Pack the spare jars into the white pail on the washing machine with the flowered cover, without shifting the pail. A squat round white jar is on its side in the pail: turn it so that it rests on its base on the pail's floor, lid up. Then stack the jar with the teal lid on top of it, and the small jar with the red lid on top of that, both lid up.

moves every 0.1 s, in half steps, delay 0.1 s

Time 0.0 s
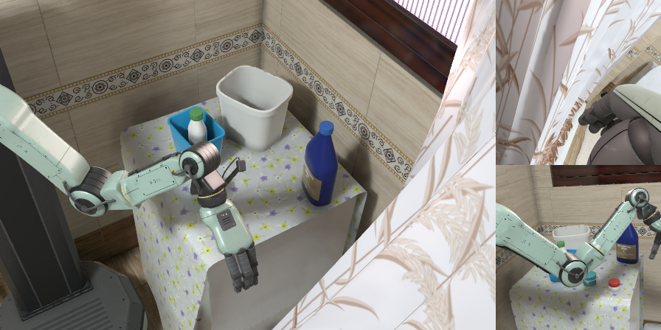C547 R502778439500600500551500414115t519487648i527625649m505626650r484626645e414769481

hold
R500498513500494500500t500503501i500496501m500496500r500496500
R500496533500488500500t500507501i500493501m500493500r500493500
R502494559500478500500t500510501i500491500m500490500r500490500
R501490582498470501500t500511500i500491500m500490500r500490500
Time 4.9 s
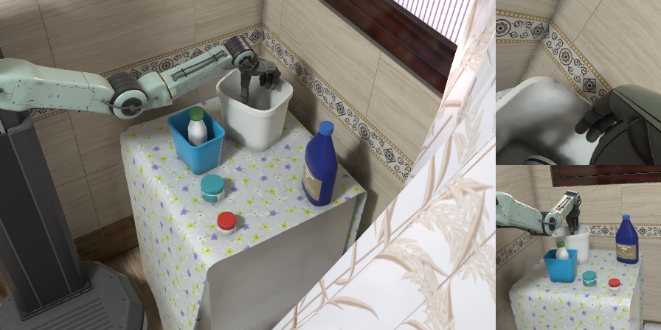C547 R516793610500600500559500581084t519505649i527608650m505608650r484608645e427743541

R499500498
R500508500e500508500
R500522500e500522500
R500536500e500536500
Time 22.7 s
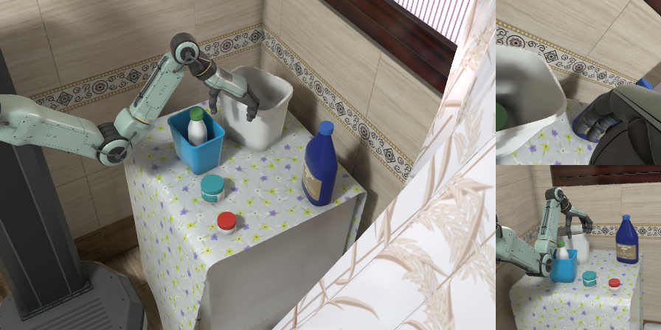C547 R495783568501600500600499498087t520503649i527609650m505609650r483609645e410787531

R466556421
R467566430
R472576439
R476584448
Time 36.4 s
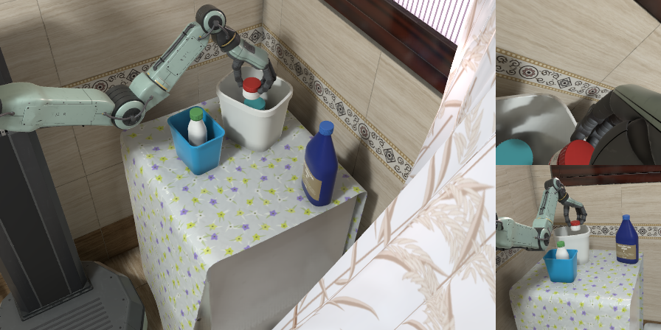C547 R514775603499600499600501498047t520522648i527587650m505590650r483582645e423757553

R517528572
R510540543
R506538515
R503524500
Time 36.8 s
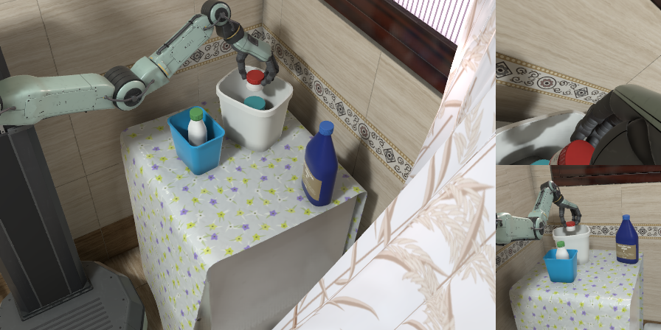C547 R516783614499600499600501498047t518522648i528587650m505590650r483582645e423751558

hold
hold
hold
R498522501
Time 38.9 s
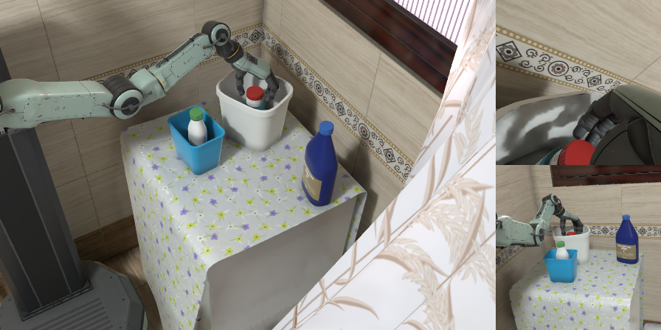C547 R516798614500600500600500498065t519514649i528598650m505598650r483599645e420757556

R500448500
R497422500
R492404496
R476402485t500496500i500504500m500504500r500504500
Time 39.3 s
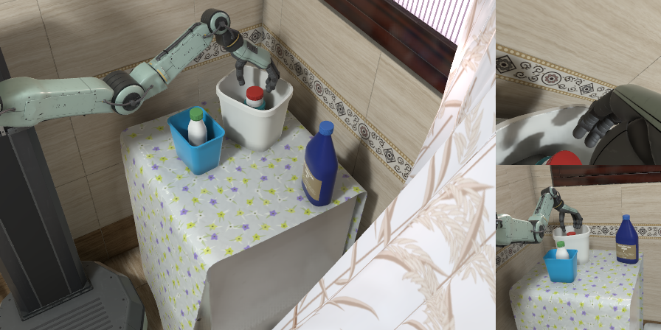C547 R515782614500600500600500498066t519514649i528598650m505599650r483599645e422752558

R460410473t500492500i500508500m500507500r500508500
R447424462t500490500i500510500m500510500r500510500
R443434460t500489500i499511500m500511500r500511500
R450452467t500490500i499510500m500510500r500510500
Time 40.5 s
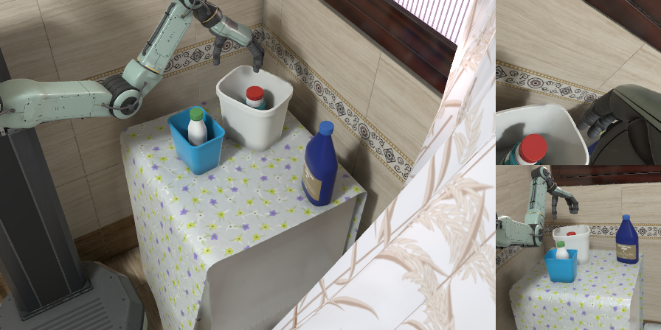C547 R500760604500600500600500498099t519497649i527615650m505615650r483616646e420757557

hold
hold
hold
hold
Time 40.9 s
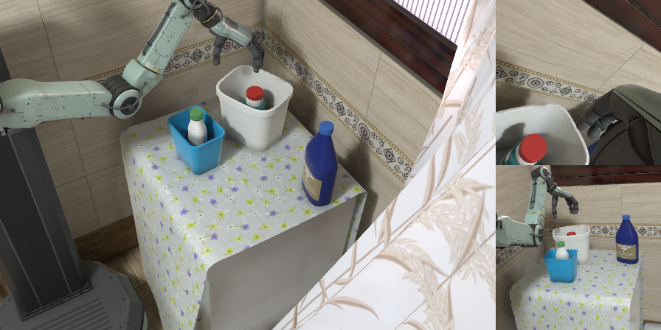C547 R500760604500600500600500498099t519497649i527615650m505615650r483616646e420757557

hold
hold
hold
hold
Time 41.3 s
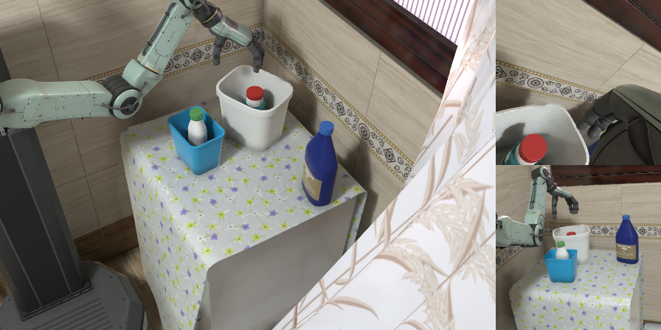C547 R500760604500600500600500498099t519497649i527615650m505615650r483616646e420757557

done
